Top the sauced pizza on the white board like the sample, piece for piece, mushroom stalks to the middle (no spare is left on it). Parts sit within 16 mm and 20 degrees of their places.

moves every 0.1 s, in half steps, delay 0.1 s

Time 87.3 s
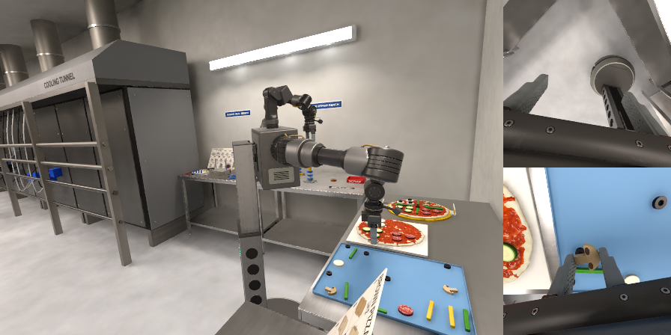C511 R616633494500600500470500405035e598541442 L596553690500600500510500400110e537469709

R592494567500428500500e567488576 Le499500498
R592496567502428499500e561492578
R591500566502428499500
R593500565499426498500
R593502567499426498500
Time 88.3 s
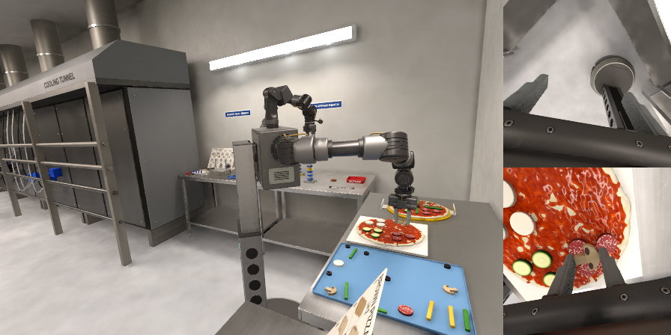C511 R664634528499600500583501444035e628537488 L597553690500600500510500400110e537469709

R559520541499442498500
R542522528499458498500
R519516512502476499500
R507506502
hold
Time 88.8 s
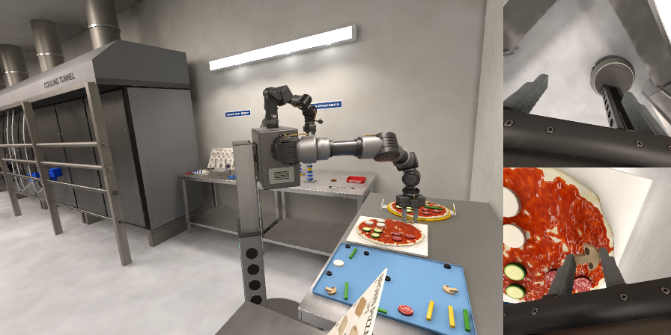C511 R678638538500600500599500487035e631540509 L597554690500600500510500400110e537469709

hold
hold
R500516500
R500532500
R500540500
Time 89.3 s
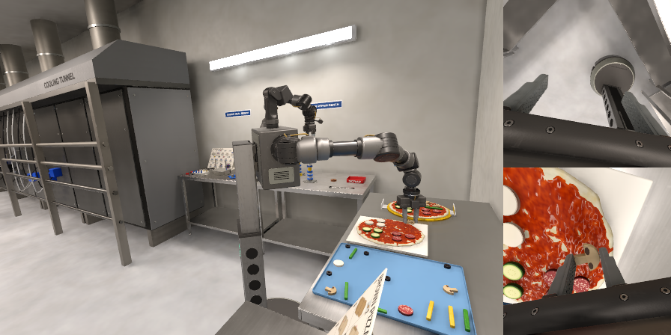C511 R678639538500600501599500487035e631541509 L596553690500600500510500400110e537469709

R500532500
R498524501
R500512500499500498509
hold
R499502498
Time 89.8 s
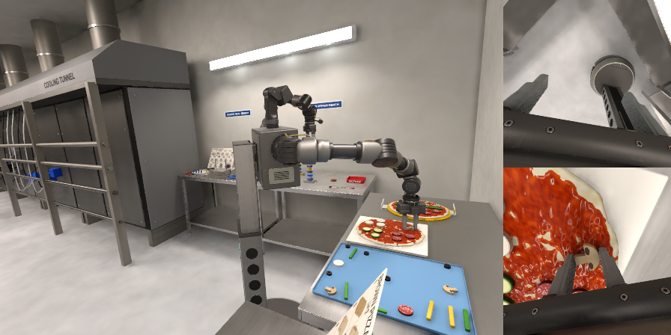C511 R678647538500600500599500487035e631546511 L597553690500600500510500400110e537469709

hold
hold
hold
hold
R500482500
R499464496500502500510
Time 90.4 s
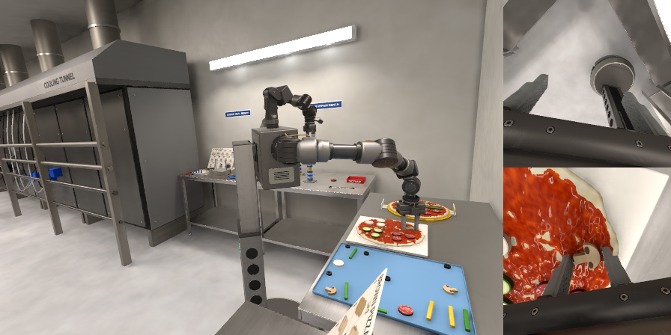C511 R678647538501600500599499487044e631547510 L597553690500600500510500400110e537469709

R494452477500512500500
R485452452500522500500
R479460423501534502500
R476472407501542502500
R474480397500546500500
